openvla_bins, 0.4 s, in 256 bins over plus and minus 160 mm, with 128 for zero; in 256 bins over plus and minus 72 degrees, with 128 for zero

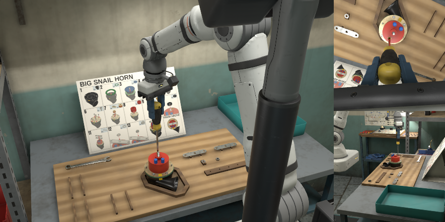R -35 6 1139, 2 87 49, -70 36 -61, 31. Base. Camera 1704, -1 -87 -50

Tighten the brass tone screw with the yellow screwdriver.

129 128 128 129 206 173 50 128 128 128
